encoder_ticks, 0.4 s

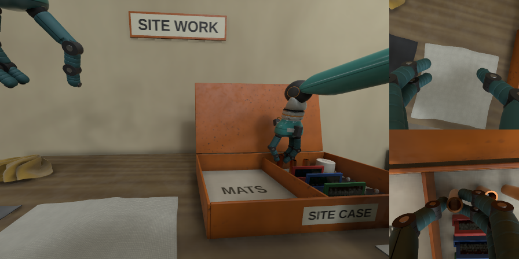R joints 87 77 -78 76 93 -68 117, 590 -430 74, 18 -1 -98, -14 -99 -1, 11, tips 0 -16 146, 12 14 147, -12 11 146. L joints 103 71 -52 120 -92 99 -17, 476 182 303, 42 0 -91, 1 -100 1, 65, tips 0 42 145, 12 -40 147, -12 -40 146. Torso joints 446. Base. Head -12 8. Camera 196 -19 246, 97 -20 -14, -21 -98 0
3036,2919,1162,2908,3109,1277,3381,11,0,-16,146,12,14,147,-12,11,146,3219,2860,1460,3416,1001,3169,1853,65,0,42,145,12,-40,147,-12,-40,146,446,0,0,2048,1913,2140

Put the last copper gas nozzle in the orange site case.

3027,2914,1161,2904,3106,1285,3380,0,0,-8,143,12,5,144,-12,8,145,3219,2860,1460,3416,1001,3169,1853,65,0,41,146,12,-40,147,-12,-40,146,446,0,0,2048,1912,2140
